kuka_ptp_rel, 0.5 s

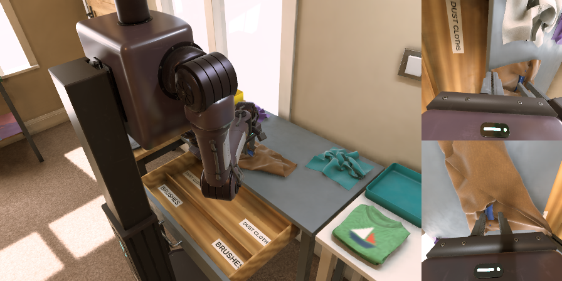R joints 1 -1 -36 91 1 -80 -55, 420 37 839, 17 14 -98, -98 0 -17, 28. L joints 27 46 -100 120 25 -73 -17, 290 93 841, 44 0 -90, 90 0 44, 3. Torso joints 847. Base. Camera -241 -683 1613, 45 67 -59, 78 -61 -10

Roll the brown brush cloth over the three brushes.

R: PTP_REL {A1 2.22, A2 0.53, A3 -4.08, A4 -1.32, A5 1.91, A6 -1.29, A7 2.18}
L: GRIP(4.3)
